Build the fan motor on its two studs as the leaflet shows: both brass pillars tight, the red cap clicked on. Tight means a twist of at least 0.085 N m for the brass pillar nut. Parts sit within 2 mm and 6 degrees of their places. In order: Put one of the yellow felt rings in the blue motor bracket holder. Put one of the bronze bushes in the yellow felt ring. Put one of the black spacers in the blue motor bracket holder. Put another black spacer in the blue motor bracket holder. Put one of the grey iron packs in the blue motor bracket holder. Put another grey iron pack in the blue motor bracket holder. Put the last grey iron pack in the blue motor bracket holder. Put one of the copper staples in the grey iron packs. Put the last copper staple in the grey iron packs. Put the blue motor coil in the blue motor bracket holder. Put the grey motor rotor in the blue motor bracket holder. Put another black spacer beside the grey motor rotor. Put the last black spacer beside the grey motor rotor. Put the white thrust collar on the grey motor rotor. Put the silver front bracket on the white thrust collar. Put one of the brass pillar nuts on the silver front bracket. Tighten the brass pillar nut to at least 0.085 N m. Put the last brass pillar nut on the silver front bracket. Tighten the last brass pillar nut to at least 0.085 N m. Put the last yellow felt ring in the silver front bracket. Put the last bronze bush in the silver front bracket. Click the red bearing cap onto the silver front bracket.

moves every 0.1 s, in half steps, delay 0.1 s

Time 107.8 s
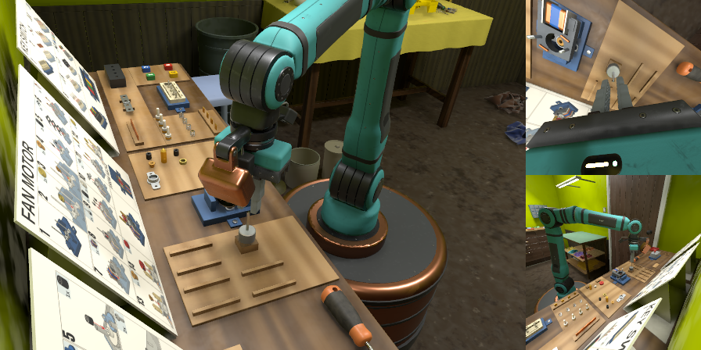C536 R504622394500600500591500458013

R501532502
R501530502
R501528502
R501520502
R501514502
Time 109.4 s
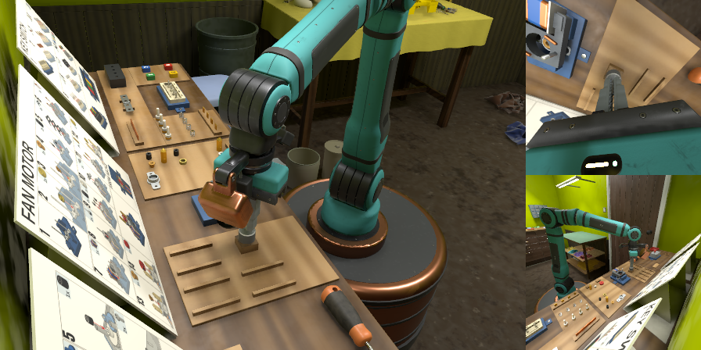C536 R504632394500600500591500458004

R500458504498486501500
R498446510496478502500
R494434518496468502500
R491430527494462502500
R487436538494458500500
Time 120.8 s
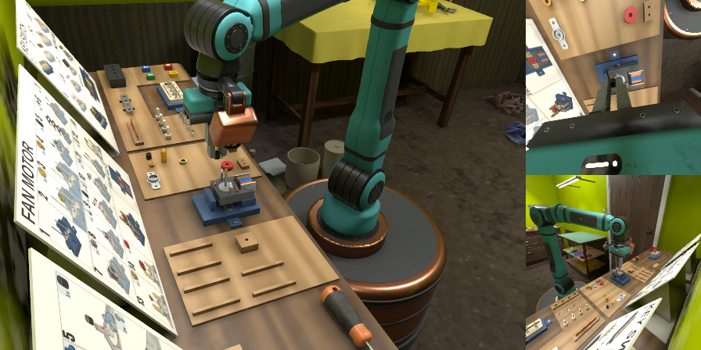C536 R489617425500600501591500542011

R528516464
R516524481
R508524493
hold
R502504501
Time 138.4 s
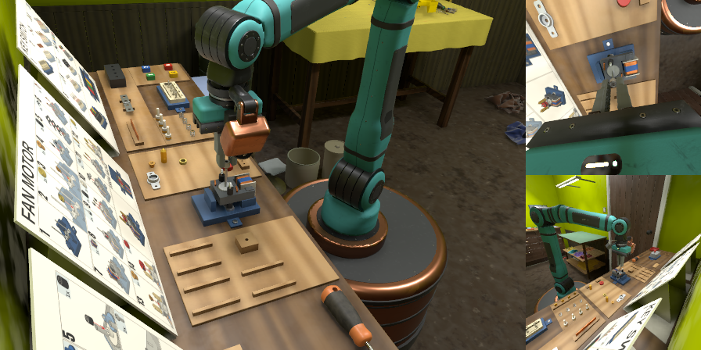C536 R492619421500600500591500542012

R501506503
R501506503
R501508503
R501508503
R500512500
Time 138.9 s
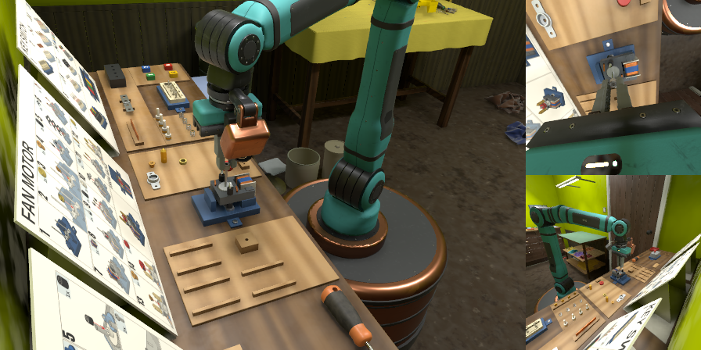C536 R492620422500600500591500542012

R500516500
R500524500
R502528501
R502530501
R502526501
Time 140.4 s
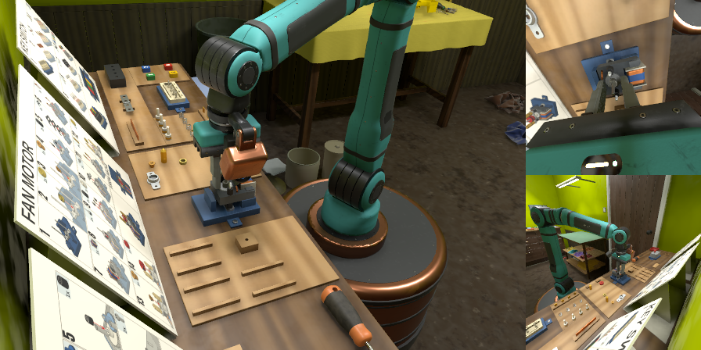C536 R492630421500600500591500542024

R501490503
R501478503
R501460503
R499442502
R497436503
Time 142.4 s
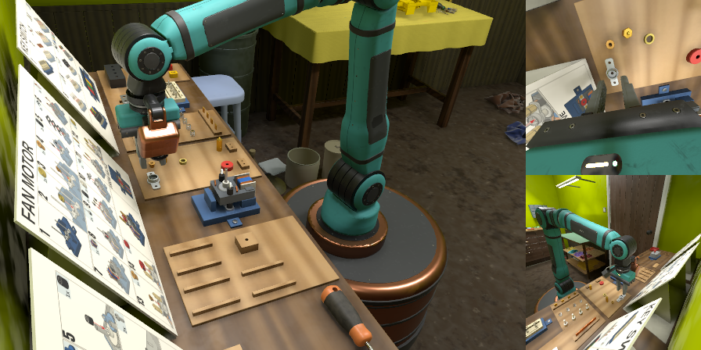C536 R454634438501600500591499542027

hold
hold
hold
R502504501
R502510501
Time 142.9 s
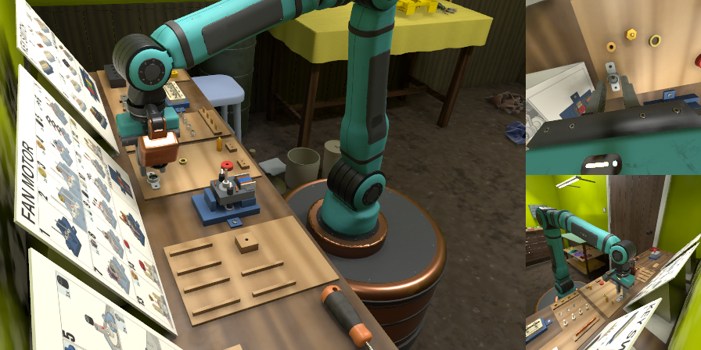C536 R453638438500600500591500542027

R502514501
R502514501
R502514501
R502512501
hold
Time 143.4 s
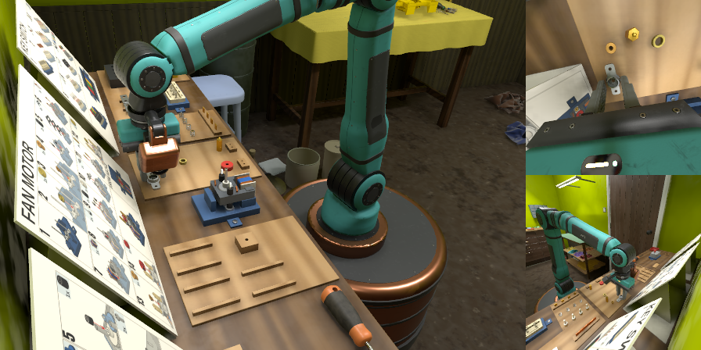C536 R453641438500600500591500542027

R501502503
hold
R502498501499500502488
hold
hold
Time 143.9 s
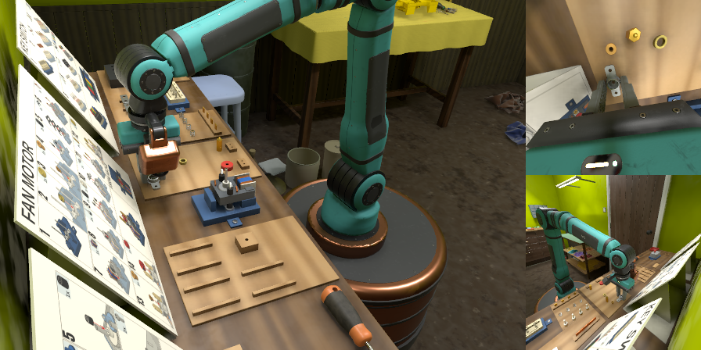C536 R453642438500600500591500542021

hold
R500488500
R502468501
R507440499
R515414496
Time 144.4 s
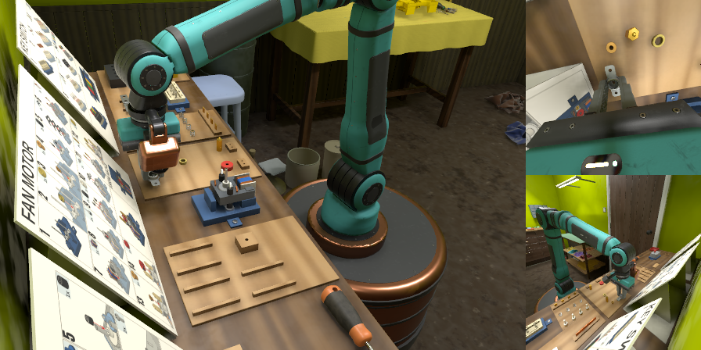C536 R453639438500600500591500542021

R532402488
R553402481
R576420469
R593444462
R604468456
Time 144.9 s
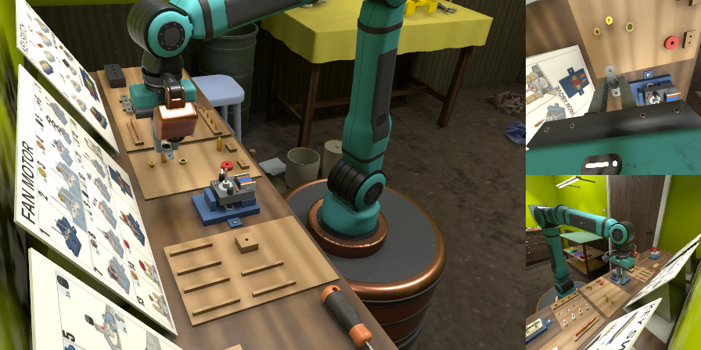C536 R464620433499600500591501542021

R611484457
R608494457499500497500
R597498461
R576502469
R551510480
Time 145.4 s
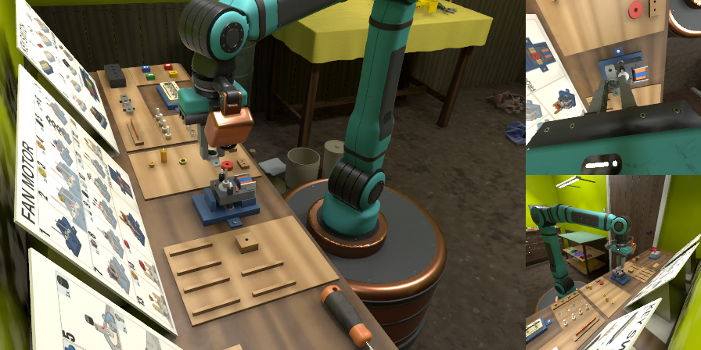C536 R487617424500600500591500542021

R527512490
R512506497
hold
hold
hold
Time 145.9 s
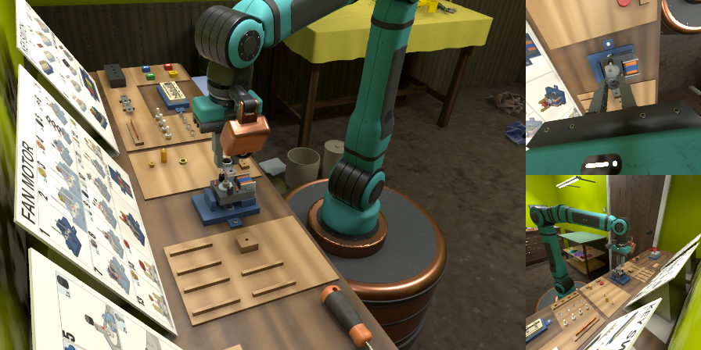C536 R492619422500600500591500542021

hold
R499502502
R499504502
R501506503
R501506503
R501508503
R502510501
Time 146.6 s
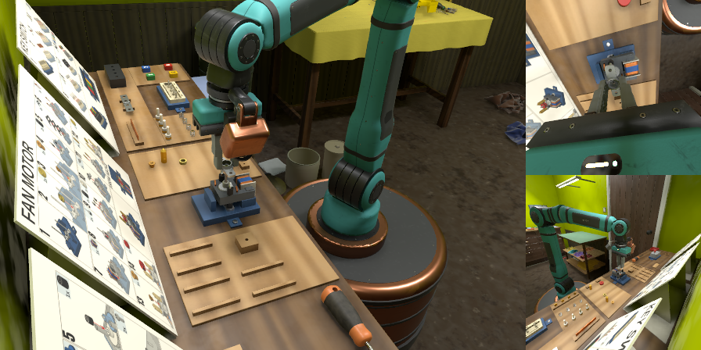C536 R492620422500600500591500542021

R502512501
R502514501
R500512500
R502510501
R501508503
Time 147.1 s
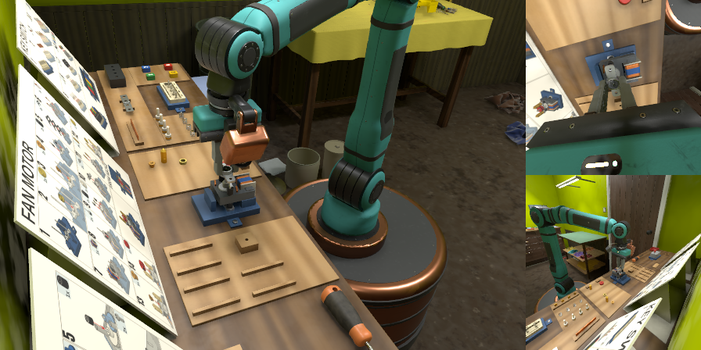C536 R492623421500600500591500542021

R501508503
R502508501
R502508501
R503508499
R501506498
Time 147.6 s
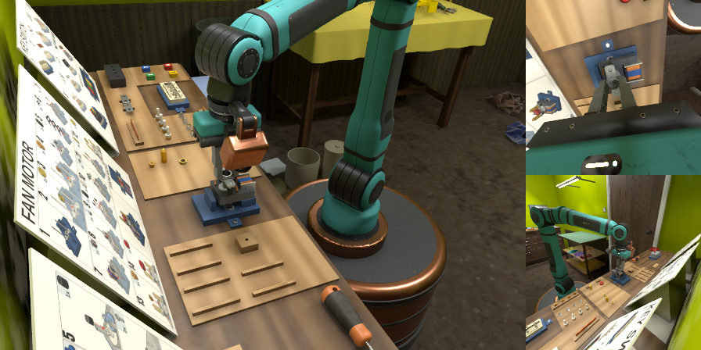C536 R492626421500600500591500542021

R499504502
R499502506
R500504504
R502502501
hold
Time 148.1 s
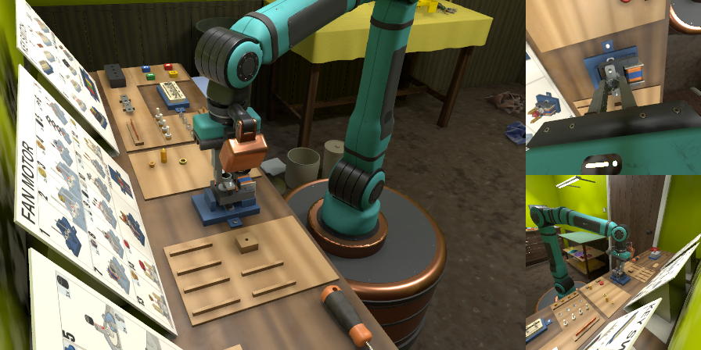C536 R492627422500600500591500542021

hold
hold
R501498503500500500515
R501498503500500500506
hold
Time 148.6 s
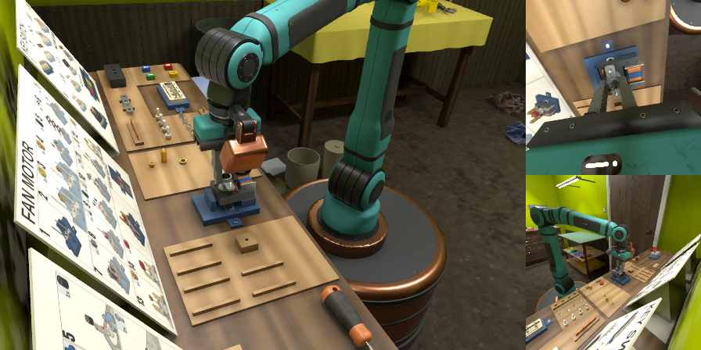C536 R492627422500600500591500542031

hold
R502496501
R502484501
R502468501
R500452504500498500500
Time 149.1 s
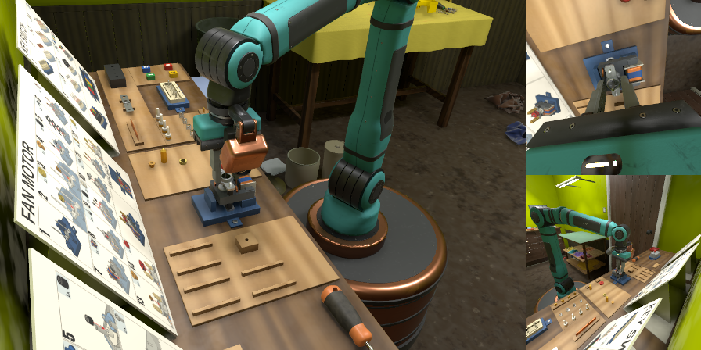C536 R492627422500600500591500542027

R498444508500494500500
R498452519500488500500
R496464531499484502493
R493480557500476500500
R490488577500468500500
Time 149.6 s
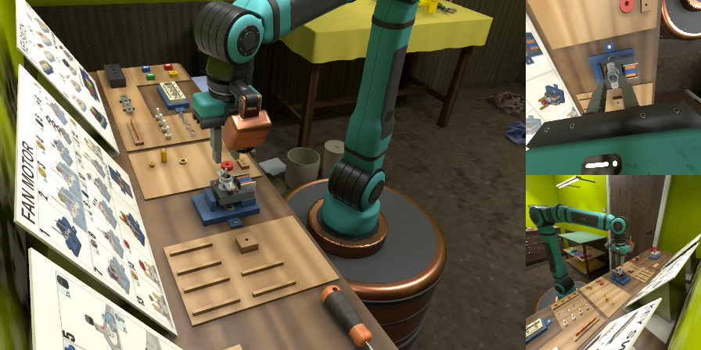C536 R492617424500600500588500548020

R488496591500460500500
R487496595500458500500
R488498594500456500500
R487498593500454500500
R488500593501454501500
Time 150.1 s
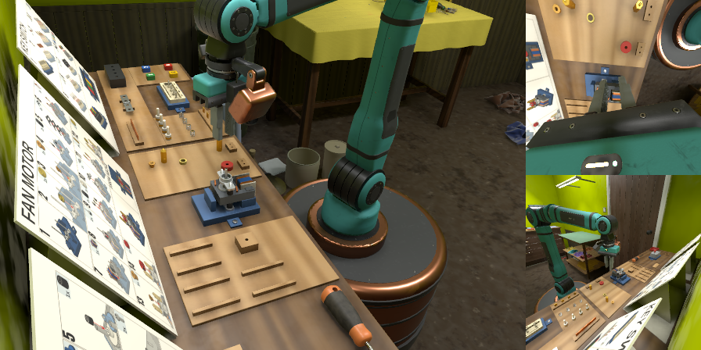C536 R489615443500600499570500572020

R488504591501454502500
R489514591503454500500
R489528589503456501500
R490550577503456501500
R491568560500458500500
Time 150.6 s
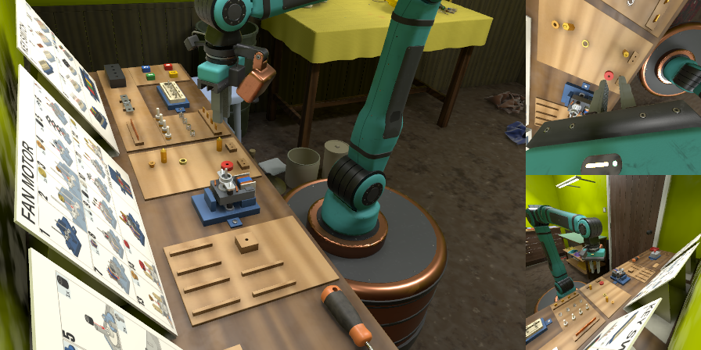C536 R486618464500600500539500592020

R494572538500466500500
R498562521500478500500
R502536508502488502500
R503514504
hold
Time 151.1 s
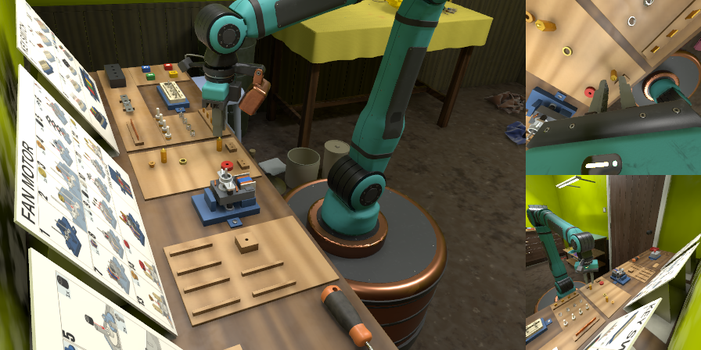C536 R484632472500600500516500599020

hold
R500506500500502500500
R502514500
R502518502500502500500
R502516502
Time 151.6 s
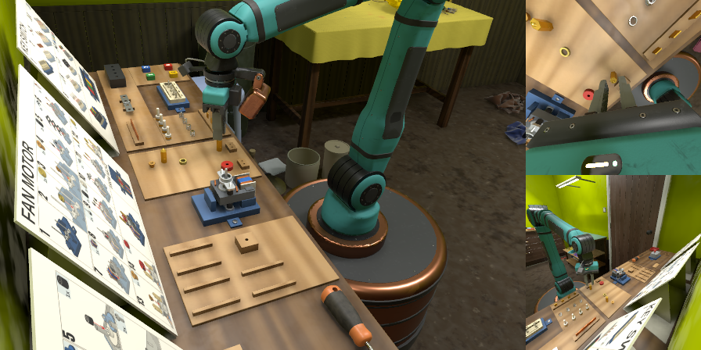C536 R484634472500600500516500599020

R500514502
R500512500
R502508500
R502504502
hold
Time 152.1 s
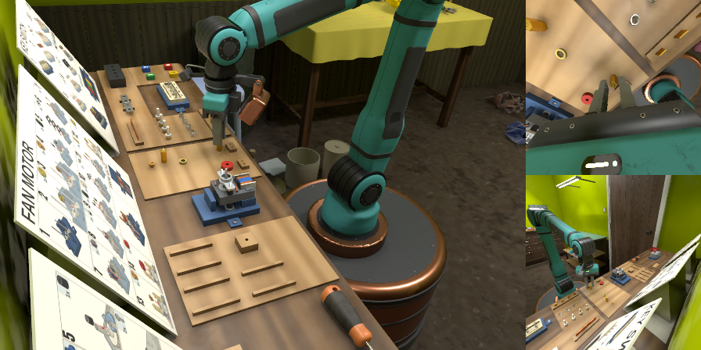C536 R484638472500600500517500599020

hold
R502498500500502500480
hold
hold
hold
R502494502498498500500
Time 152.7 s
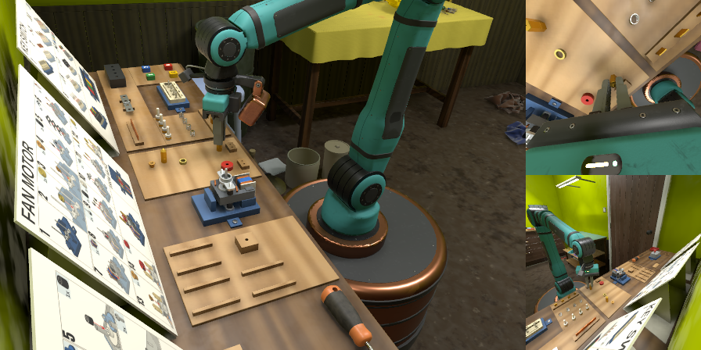C536 R484638472500600500518500598011

R502478500498496500500
R502456498500492500500
R504430487500486500500
R506412473500480500500
R512410450500476500500
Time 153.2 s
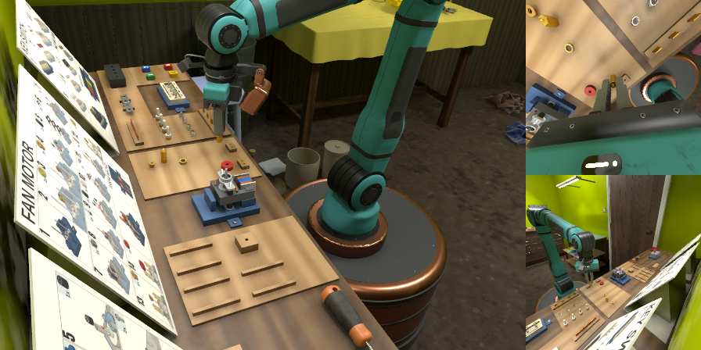C536 R485629471500600500511500599011

R515418428500472500500
R519438407500468500500
R521458394500466500500
R521476387500466500500
R521488383498466500500
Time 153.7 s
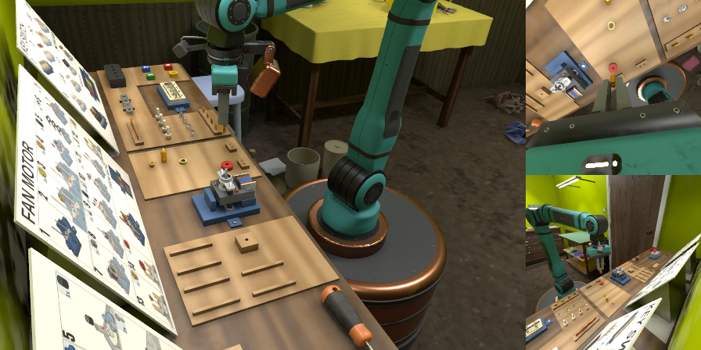C536 R488614452499600501488499599011

R524494382498466500500
R524498384498468500500
R522500392498472499500
R518502403498476499500
R515506424498482499500
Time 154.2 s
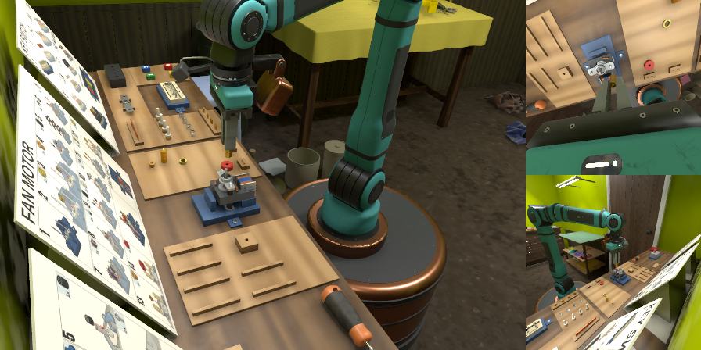C536 R493613426499600500464499593011

R511512446498486499500
R507520470498490499500
R504524486
R502518496500498500500
hold
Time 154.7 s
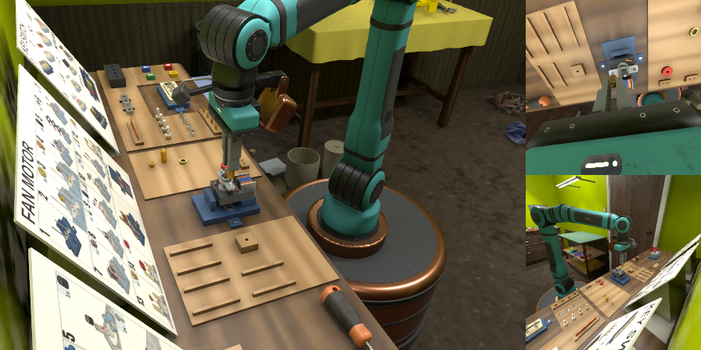C536 R495617417500600500456500590011

hold
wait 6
R501502503
R499504502
R499508502
R501508503
